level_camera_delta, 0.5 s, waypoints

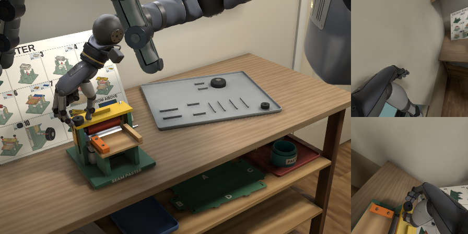R -252 467 859, 0 100 1, -90 0 -44, 29, tips 15 24 124, 24 68 125, 6 69 125, -10 40 59, -22 40 54. L -81 104 286, 0 100 0, 99 0 -12, 96, tips 15 12 123, 21 -106 124, 4 -106 125, -13 -107 122, -28 -104 102. Base. Camera 619, -2 48 88, 100 4 0

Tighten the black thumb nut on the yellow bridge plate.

R498500501500410500499t500501500i499500500m500500500r500500506l501499504 L500501499 B500500500
